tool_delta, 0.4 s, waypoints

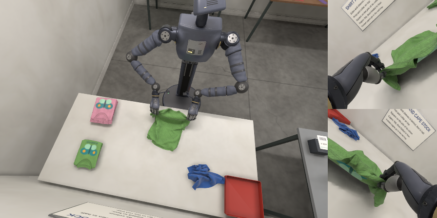R -52 1183 507, -1 93 -38, -4 -38 -92, 1, tips 14 37 126, 22 53 126, 3 53 127, -13 47 122, -28 49 109. L 213 1182 459, -12 93 -36, 28 38 88, 0, tips 16 -44 122, 21 -58 125, 4 -57 124, -12 -54 122, -28 -57 109. Base. Camera 1298, 0 91 42, 100 -1 0

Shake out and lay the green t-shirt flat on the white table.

R507439512502501497499t502521493i498489496m501492496r500500500l500501500 L507562512496501503500t501493498i500506498m500502499r500500500 B500500500
